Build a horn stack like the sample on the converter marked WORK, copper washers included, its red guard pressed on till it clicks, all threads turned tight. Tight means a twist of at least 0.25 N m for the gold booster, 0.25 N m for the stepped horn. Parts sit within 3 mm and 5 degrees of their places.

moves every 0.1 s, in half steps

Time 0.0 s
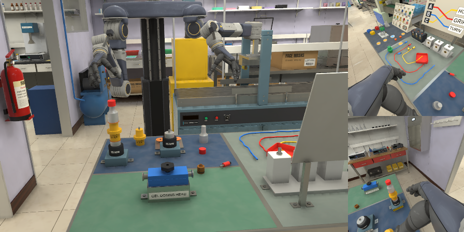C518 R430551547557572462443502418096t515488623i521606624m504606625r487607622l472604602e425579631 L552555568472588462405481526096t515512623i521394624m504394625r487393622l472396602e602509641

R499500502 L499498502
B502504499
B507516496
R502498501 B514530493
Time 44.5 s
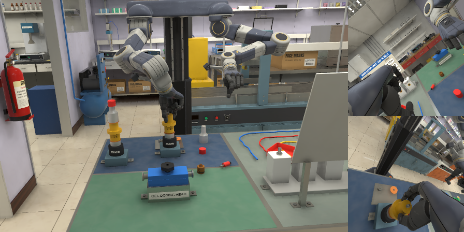C518 R492585515500600500544500590027t516525624i524567625m506567625r490540565l479539559e449532556 L554570535497585448505552585034t515487609i515419610m506457574r490460566l478461559e629525616

R499500504500534500500t503531488i498485495m500486494e469516511
R499498504500556500500t503530489r500500497l501500498
R499498504498576499500t504531489i498484496m499485495r500500497l501501498
R499498504497590500500r500500497l501501498
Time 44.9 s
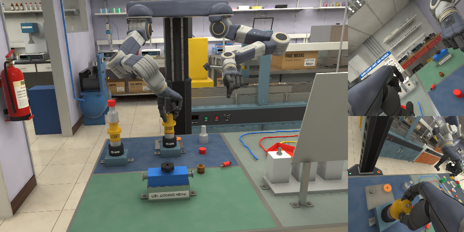C518 R492585515500600500575500566024t514527624i524566625m506566624r490540561l479540556e439540561 L554570535497585448505552585034t515487609i515419610m506457574r490460566l478461559e629525615

R499500504500596500500t505529490i497486496m499486495r500500497l500500498e442560561
R500500503501598498500t505524492i498489497m500490496l500500498
R500500503500596500500t504518495i498492498m500493497r500501497l500500498
R500500503500596500500t504514496i499494498m500494498l500501498
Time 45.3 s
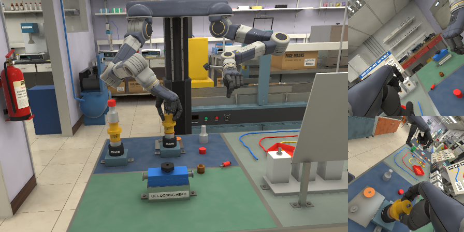C518 R492585515500600500600500498025t514526624i524565625m506566625r491540558l479540553e428553576 L554570535497585448505552585034t515487609i515419610m506457574r490460566l478461559e629525616

R500500503500596500500t504511497i499495498m500495498r499501498
R500500503499596502500t504510498i499496499m500496499r499501499l500501499e503544555
R500500503499596502500t504514497i499494499m500494498r499502499
R500500503500596500500t504522494i498490497m500490496
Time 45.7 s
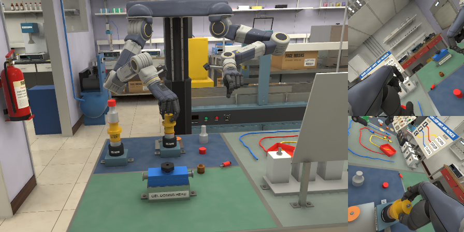C518 R492585515500600500573500431026t515526624i524566625m506567625r490542556l478542551e429563588 L554570535497585448505552585034t515487609i515419610m506457574r490460566l478461559e629525615

R500500503500596500500t504524492i498488496m500489495
R500500503500596503500i498487496m500487495
R500500503500596503500t504522493m499488496
R500500503500596503500e546494467
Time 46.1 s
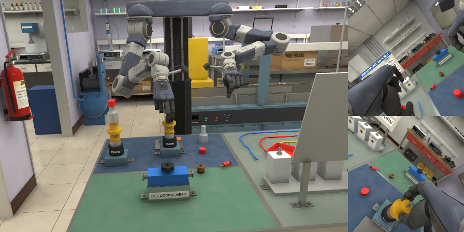C518 R492585515501600500508500400024t514527624i524566625m506566625r490543556l478542551e438568591 L554570535497585448505552585034t515487609i515419610m506457574r490460566l478461559e629525615

R500500503500596503500i499488497
R500500503500594503500t504520494m500489496
R500500503500584503500t504519494i498489497m501490496
R500500503500568503500t503514497i498492498m500493498
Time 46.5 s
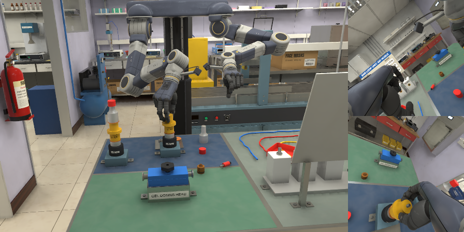C518 R492585515501600500443500418024t515527624i524566625m506566625r490543556l478542551e450565582 L554570535497585448505552585034t515487609i515419610m506457574r490460566l478461559e629525615

R500500503500544503500t501505499i499497499m500498499e531482471
R500500503502522501500t500499500i500501500m499501500
R500500503502508501500t500498500i500502500m500502500
Rt501497500i500503500m500503500
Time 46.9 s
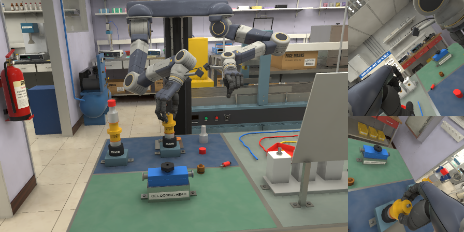C518 R492585515501600499426500432028t514525624i524568625m505568625r490543556l478542551e454563578 L554570535497585448505552585034t515487609i515419610m506457574r490460566l478461559e629525615

Rt501496500i500504500m500503500
Rt500496500i500505500m500505500r500500503l500499502
R498498503t500497500m501503500r500499504l501498506
Rm501502500r500498507l500499504
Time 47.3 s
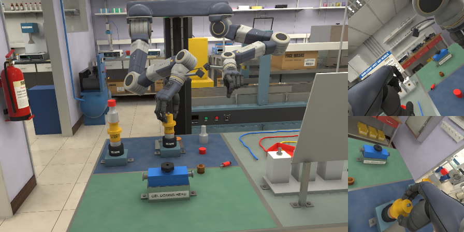C518 R492585515500600500426500432037t515521624i524573625m506573625r490542559l478540554e454563578 L555570535497585448505552585034t515487609i515419610m506457574r490460566l478461559e629525615

R496498502500498500500
R499500502500492500500r500501503l500500502
R499500502500476500500r500500502
R499498502500454500500r500500502
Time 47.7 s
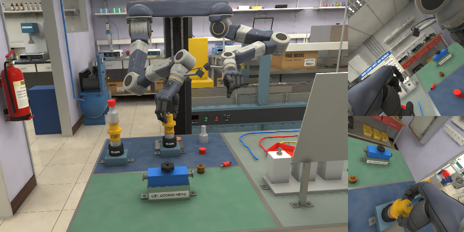C518 R492585515500600500433500426039t515520624i524574625m506574625r490541564l478540557e452564579 L555570535497585448505552585034t515487609i515419610m506457574r490460566l478461559e629525615

R496498502500434500500l500500501
R498500503500416500500r500499501l500500501e444518540
R498500503500408500500
R498500503501404498500
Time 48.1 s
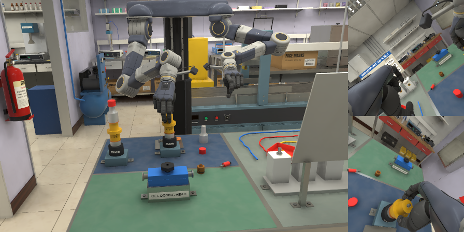C518 R492585515499600500486500401039t515520624i524574625m506574625r490540566l478540559e441567587 L554570535497585448505552585034t515487609i515419610m506457574r490460566l478461559e629525615

R499498502501404498500
R499498502498404499500l501499501e451488510
R499498502498404499500
R497500500501404498500
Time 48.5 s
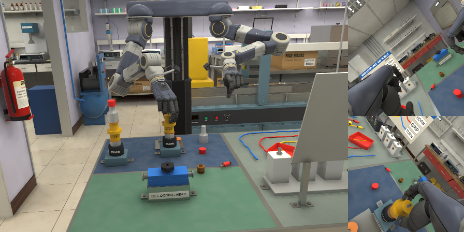C518 R492585515499600500557501418039t515520624i524574625m506574625r490540566l479539559e431565590 L554570535497585448505552585034t515487609i515419610m506457574r490460566l478461559e629525615

R497500500501404498500
R497498500501406498500
R499498502501406498500
R502498501501404498500
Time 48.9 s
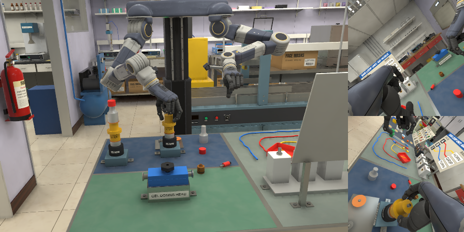C518 R492585515499600500597501476039t515520624i524574625m506574625r490540566l479539559e426556580 L554570535497585448505552585034t515487609i515419610m506457574r490460566l478461559e629525615

R502496501501404498500
R500496503500404500500
R499498502498404499500
R499498502500404500500
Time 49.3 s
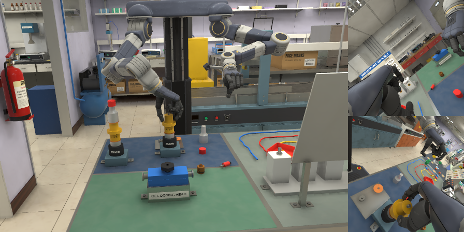C518 R492585515500600500588500548039t515520624i524574625m506574625r490540566l479539559e434544565 L554570535497585448505552585034t515487609i515419610m506457574r490460566l478461559e629525615

R500498503500410500500t500504500i500495500m500495500
R500498503500424500500e564442456
R500498503500446500500t500504500i500494500m500495500
R498498503500468500500t501500500i500499500m500499500
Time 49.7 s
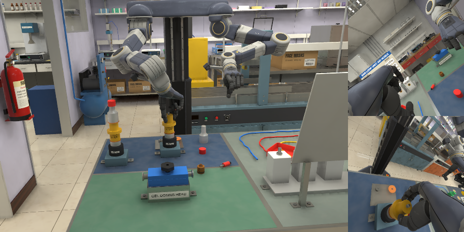C518 R492585515500600500548500588030t515523624i524568626m506569625r490540566l479539559e447532556 L555570535497585448505552585034t515487609i515419610m506457574r490460566l478461559e629525615

R498498503t501508499i499496499m500497499r500500499l500500499
R498498503500504500500t502520494i498491497m500491496r500500497l500500498
R498500503499524502500t503531489i498485495m499486494l501500497
R499500504499546502500t504531489i498485495r500500497l501501497
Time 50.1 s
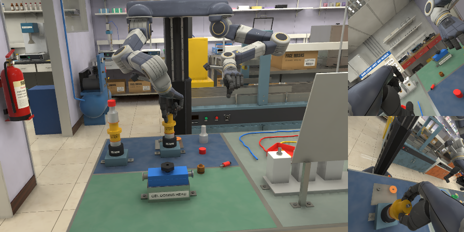C518 R492585515500600500550500587025t514526624i523567625m506566624r490540564l479539557e447533556 L554570535497585448505552585034t515487609i515419610m506457574r490460566l478461559e629525615

R499498504500568500500t504531489i498484495m499486495r500500497
R499500504498584499500i498484495r500500497l501501498
R499500504498594499500m500487495r500500497l500500498e433558557
R499500504500596500500t504528490i498486496m500489496l500500498
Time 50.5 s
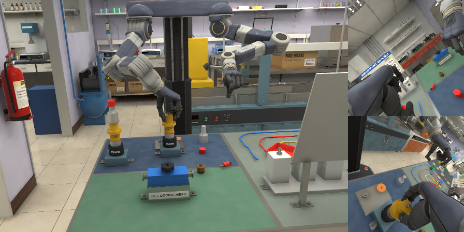C518 R492585515499600500590501543024t514526624i524566625m505565624r490540560l479540554e433544566 L554570535497585448505552585034t515487609i515419610m506457574r490460566l478461559e629525616

R499500502500596500500t504525492i498488497m500490497r500501497l500500498
R500500503498596499500t505522493i498490497m500491497l500501498
R499500504498596499500t504519494i499490497m500492497
R499500504500596500500t504517496i499491498m501493498r500501499l500501499
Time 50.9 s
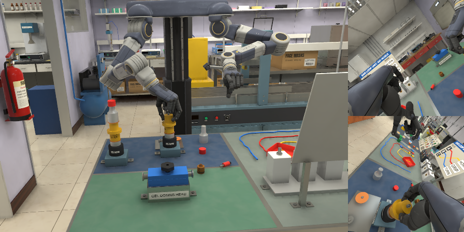C518 R492585515500600500596500471025t514526624i523566625m505566625r490541557l478541552e426557581 L554570535497585448505552585034t515487609i515419610m506457574r490460566l478461559e629525616

R500500503500596500500t504516496m501494498l500501499e507540549
R500500503500596500500m500493498r500501499
R499500504500596500500i499492498r499501499
R502500504499596502500
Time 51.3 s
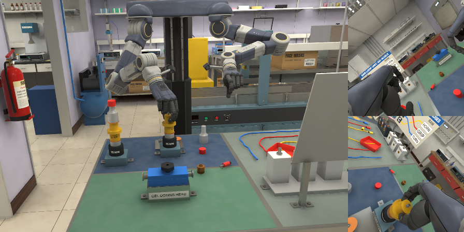C518 R492585515501600500552500414025t514526624i524567625m506566625r490542556l478542551e430565591 L554570535497585448505552585034t515487609i515419610m506457574r490460566l478461559e629525615

R502500504500596503500
R502500504502596501500e547502473
R500500503500596500500
R500500503500596503500
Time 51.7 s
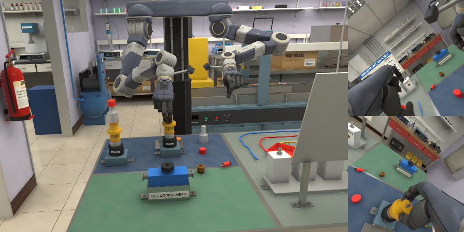C518 R492585515501600500481500402025t514526624i524567625m506566625r490542556l478542551e441567587 L554570535497585448505552585034t515487609i515419610m506457574r490460566l478461559e629525615

R500500503500590503500
R500500503500578503500e553474455
R500500503502556501500t502508498i499495499m500496499
R500500503502532501500t501500500i500499500m500499500
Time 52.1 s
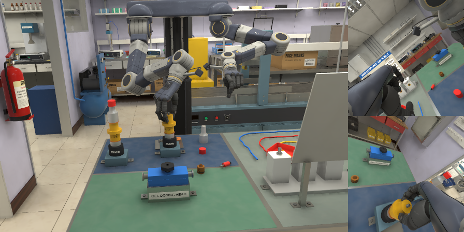C518 R492585515501600499431500428026t514526624i524567625m506566625r490542556l478542551e452563579 L554570535497585448505552585034t515487609i515419610m506457574r490460566l478461559e628525615

Rt500499500i500502500m500502500
R500500503502496501500t500498500i500503500m500503500
R500500503502476501500t500497500i500504500m500504500
R499500502500454500500t501495500i500505500m500505500r500499502l500499501
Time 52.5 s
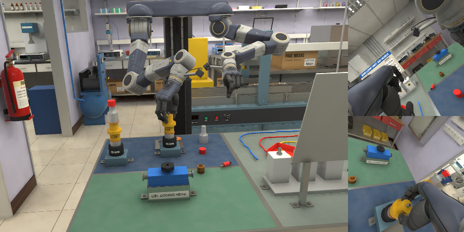C518 R492585515500600500433500426032t514523624i524570626m506570625r490542556l478542551e452563579 L555570535497585448505552585034t515487609i515419610m506457574r490460566l478461559e629525615

R498500503500434500500t501497500r501497503l500500503
R498500503500416500500r500499506l500499504e442518538
R498498503500406500500r500500504l501497504
R498498503500404500500r500499503l501498505
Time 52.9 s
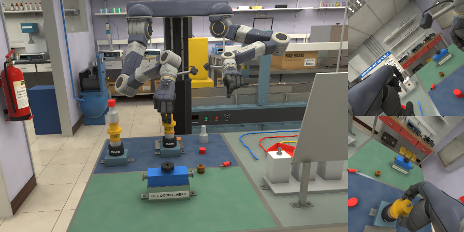C518 R492585515499600500487500401038t515520624i524574626m506573625r490540561l478540555e440567587 L554570535497585448505552585034t515487609i515419610m506457574r490460566l478461559e629525615

R499498502501404498500r500500502e449498526
R500498500501404498500r500500502
R497500500498404499500r500500502l500500501
R497500500500404497500r500500502
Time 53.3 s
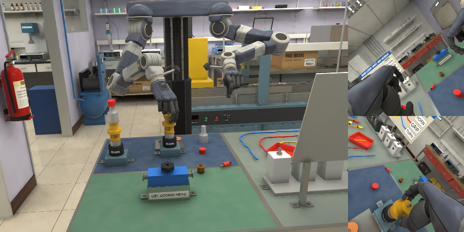C518 R492585515499600500557500418039t515520624i524574626m506573625r490540564l478539559e430565590 L554570535497585448505552585034t515487609i515419610m506457574r490460566l478461559e629525615

R497498500501406498500
R497498500501406498500r500501501
R499498502501404498500
R499498502501404498500
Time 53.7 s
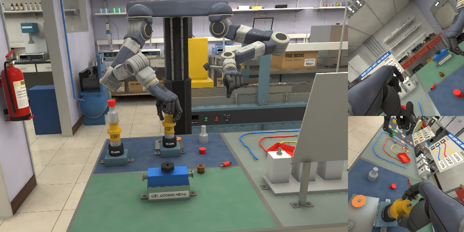C518 R492585515500600500597500476039t515520624i524574626m506574625r490540566l478539559e426556580 L554570535497585448505552585034t515487609i515419610m506457574r490460566l478461559e629525615

R500498503500404500500
R502498501500404500500e535434426
R502496501500404500500
R499496502500404500500
